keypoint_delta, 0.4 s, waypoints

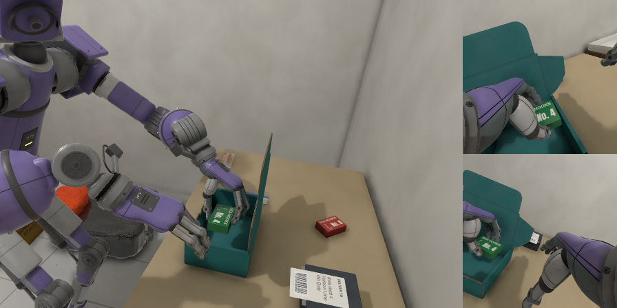R -72 415 452, 26 95 18, 94 -20 -26, 96, tips 15 -12 123, 21 106 124, 4 106 125, -13 107 122. L 16 469 595, -1 95 -31, -97 6 23, 45, tips 15 -15 125, 21 -75 125, 4 -76 125, -13 -76 121. Base. Camera 591, 4 45 89, 100 -8 0

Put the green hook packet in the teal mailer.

Rt500500500i500500500r500500500 L523503568492499526445501492t500484497i500509498m500503499r500503500 B500500500
